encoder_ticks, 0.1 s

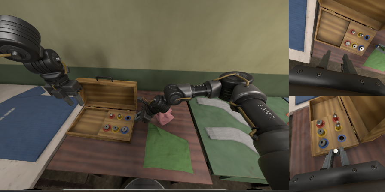R joints 86 19 -105 111 -36 -14 -88, 466 49 107, 11 63 -77, 98 -18 -1, 20. L joints 138 44 -130 123 -69 25 -18, 436 329 282, 0 0 -100, 0 -100 0, 40. Torso joints 756. Base. Head 0 45. Camera 132 0 634, 71 0 -71, 0 -100 0
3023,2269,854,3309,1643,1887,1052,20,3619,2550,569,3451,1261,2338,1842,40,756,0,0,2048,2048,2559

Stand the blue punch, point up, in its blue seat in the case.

3038,2187,866,3226,1629,1884,1108,15,3626,2549,571,3449,1257,2348,1840,40,751,0,0,2048,2049,2560
